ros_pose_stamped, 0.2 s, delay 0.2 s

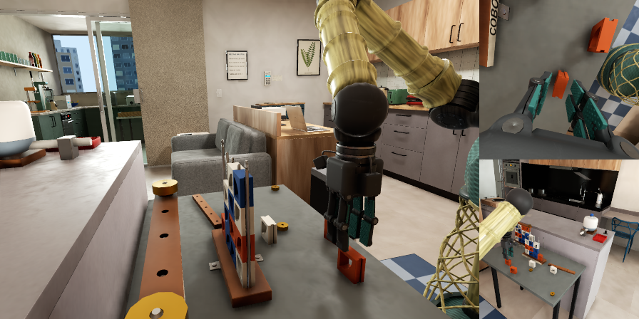R 724 -157 86, 0 0 -100, -95 31 0, 38. Base. Camera 1145 106 350, -54 -80 -24, -82 57 -3
pose: {position: {x: 0.7239, y: -0.1567, z: 0.0861}, orientation: {x: 0.589, y: -0.808, z: -0.001, w: 0.001}}
gripper: {position: 0.0379}
base: {forward: 0.0000, left: 0.0000, turn_left: 0.000}

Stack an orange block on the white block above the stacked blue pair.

pose: {position: {x: 0.7206, y: -0.1560, z: 0.0802}, orientation: {x: 0.589, y: -0.808, z: -0.002, w: 0.001}}
